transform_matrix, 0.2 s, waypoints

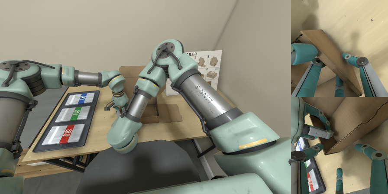R 384 82 51, 63 17 -76, -74 -19 -65, 91, tips 0 -55 146, 46 26 146, -46 26 147. L 491 84 26, 0 2 -100, 20 98 2, 4, tips 0 15 149, 5 -5 141, -7 -4 140. Base. Camera 106 -9 531, 69 -9 -72, -13 -99 0
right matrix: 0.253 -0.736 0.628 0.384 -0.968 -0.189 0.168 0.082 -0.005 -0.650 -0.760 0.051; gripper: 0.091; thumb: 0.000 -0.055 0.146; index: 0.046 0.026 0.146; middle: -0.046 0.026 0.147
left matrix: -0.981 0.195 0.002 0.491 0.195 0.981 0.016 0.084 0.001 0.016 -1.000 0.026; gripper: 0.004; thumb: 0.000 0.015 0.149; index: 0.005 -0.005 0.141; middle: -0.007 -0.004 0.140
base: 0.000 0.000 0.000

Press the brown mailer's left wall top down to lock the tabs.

right matrix: 0.253 -0.740 0.623 0.383 -0.967 -0.191 0.166 0.081 -0.004 -0.645 -0.764 0.043; gripper: 0.090; thumb: 0.000 -0.053 0.147; index: 0.046 0.026 0.147; middle: -0.046 0.027 0.147
left matrix: -0.981 0.196 0.000 0.491 0.196 0.981 0.014 0.084 0.003 0.014 -1.000 0.024; gripper: 0.000; thumb: 0.000 -0.002 0.140; index: -0.006 0.004 0.133; middle: 0.001 0.005 0.133
